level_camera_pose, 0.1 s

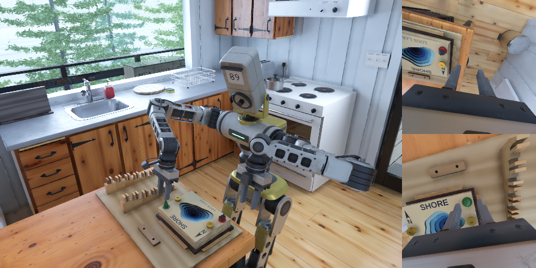R -170 684 924, -16 98 -13, -64 0 77, 38. L 141 615 775, -16 98 -13, 63 0 -77, 38. Base. Camera 802, -1 42 91, 100 3 0
R458671481484598487436500577038 L535654444484598487563500423038 B500500500

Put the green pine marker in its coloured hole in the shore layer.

R454664489484598487436500577038
